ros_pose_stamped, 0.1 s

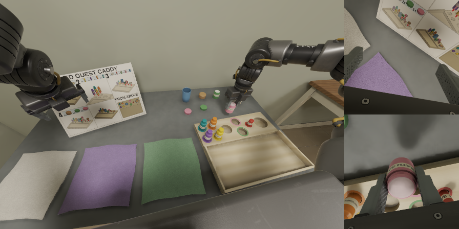R 515 -427 97, 1 0 -100, 2 -100 0, 41. L 482 284 264, 40 28 -87, 57 -82 0, 110. Base. Head -11 49. Camera 127 -16 555, 65 -13 -75, -20 -98 0
right_pose: {position: {x: 0.5153, y: -0.4272, z: 0.0966}, orientation: {x: 1.000, y: 0.010, z: 0.004, w: 0.001}}
right_gripper: {position: 0.0406}
left_pose: {position: {x: 0.4820, y: 0.2845, z: 0.2640}, orientation: {x: -0.923, y: -0.290, z: -0.239, w: 0.076}}
left_gripper: {position: 0.1100}
base: {forward: 0.0000, left: 0.0000, turn_left: 0.000}
head: {pan: -0.200, tilt: 0.850}

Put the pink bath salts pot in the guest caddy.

right_pose: {position: {x: 0.4764, y: -0.4388, z: 0.0964}, orientation: {x: 1.000, y: 0.010, z: 0.002, w: 0.000}}
right_gripper: {position: 0.0340}
left_pose: {position: {x: 0.4820, y: 0.2849, z: 0.2638}, orientation: {x: -0.923, y: -0.291, z: -0.240, w: 0.076}}
base: {forward: 0.0001, left: 0.0000, turn_left: 0.000}
